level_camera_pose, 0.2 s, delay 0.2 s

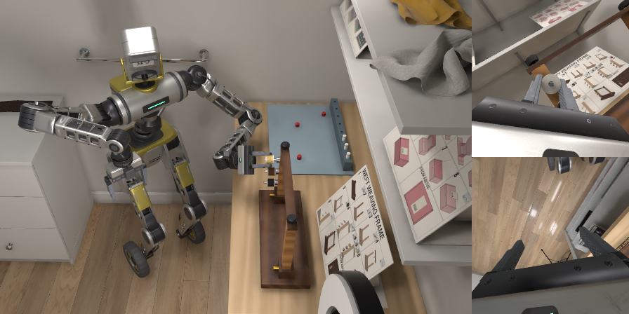R -365 1165 1098, 0 100 0, 79 0 61, 110. L 119 1191 1262, 84 -39 -39, 0 71 -70, 32. Base. Camera 1437, 0 68 73, 100 0 0
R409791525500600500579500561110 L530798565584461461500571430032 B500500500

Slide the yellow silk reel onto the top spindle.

L532798565584461461500571430022
